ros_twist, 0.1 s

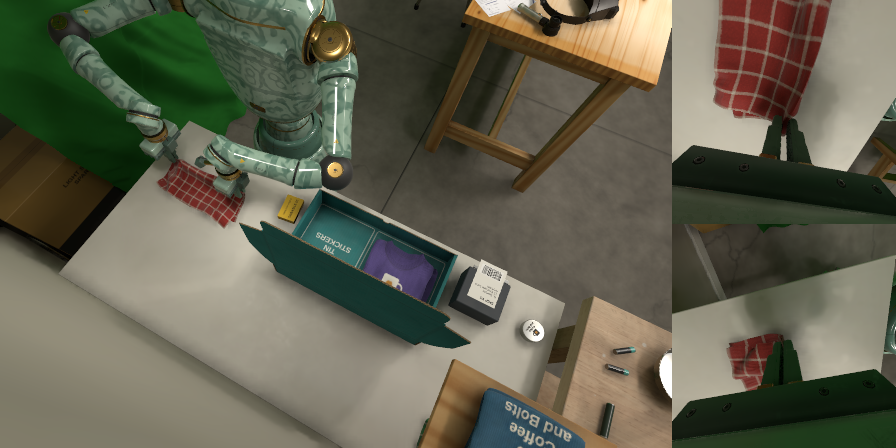R 431 -147 825, 0 0 -100, -100 2 0, 2. L 434 106 827, 0 0 -100, -100 0 0, 9. Base. Camera 792 599 1864, -36 -17 -92, -46 89 2

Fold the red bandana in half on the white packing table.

right_twist: {linear: {x: -0.084, y: -0.001, z: -0.047}, angular: {x: 0.00, y: 0.00, z: 0.00}}
right_gripper: {position: 0.002}
left_twist: {linear: {x: -0.084, y: -0.001, z: -0.052}, angular: {x: 0.00, y: 0.00, z: 0.00}}
left_gripper: {position: 0.005}
cmd_vel: {linear: {x: 0.000, y: 0.000}, angular: {z: 0.00}}
